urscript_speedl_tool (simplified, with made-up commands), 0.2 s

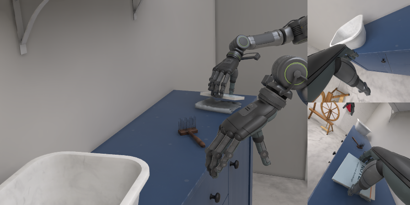R 279 547 1733, -18 97 -19, -53 -26 -80, 105, tips 17 -7 148, 25 115 149, 5 116 149, -15 116 145, -33 112 128. L 177 462 908, 0 100 0, 99 0 17, 114, tips 18 13 147, 25 -124 148, 5 -124 149, -15 -125 145, -33 -123 122. Camera 608, -2 31 95, 100 6 0

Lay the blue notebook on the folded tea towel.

right: speedl(in_tool([0.000, 0.003, 0.044, 0.00, 0.00, 0.00]), a=5)
right: rq_move(53)
right: set_thumb([0.000, 0.000, 0.000])
right: set_index([0.000, 0.000, 0.000])
right: set_middle([0.000, 0.000, 0.000])
right: set_ring([0.000, 0.000, 0.000])
right: set_little([0.000, 0.000, 0.000])
left: speedl(in_tool([0.000, 0.000, 0.000, 0.00, 0.00, 0.00]), a=5)
left: rq_move(0)
left: set_thumb([0.000, 0.000, 0.000])
left: set_index([0.000, 0.000, 0.000])
left: set_middle([0.000, 0.000, 0.000])
left: set_ring([0.000, 0.000, 0.000])
left: set_little([0.000, 0.000, 0.000])
